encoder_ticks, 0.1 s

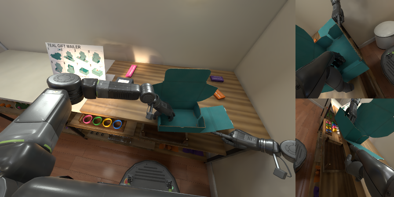R joints -26 47 26 104 96 -70 -71, 299 -395 775, 12 16 -98, 55 81 20, 0, tips 27 83 87, 29 145 96, 5 39 65, -9 30 66, -16 28 81. L joints 82 23 -101 99 83 -44 -11, 389 -46 820, 0 7 -100, -5 100 7, 73, tips 15 -2 124, 21 -91 125, 4 -89 124, -12 -85 122, -28 -87 109. Torso joints 280. Base. Head 6 48. Camera 90 7 1365, 63 7 -77, 10 -99 -1
1753,2578,2346,3231,3145,1255,1236,0,27,83,87,29,145,96,5,39,65,-9,30,66,-16,28,81,2977,2305,898,3178,2994,1546,1925,73,15,-2,124,21,-91,125,4,-89,124,-12,-85,122,-28,-87,109,280,0,0,2048,2116,2594

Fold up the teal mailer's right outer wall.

1826,2656,2315,3192,3183,1191,1231,0,26,83,88,25,150,89,5,40,64,-10,33,62,-14,28,77,2974,2299,888,3173,2988,1539,1928,72,15,-3,124,21,-89,125,4,-90,125,-12,-85,122,-28,-87,109,280,0,0,2048,2116,2594
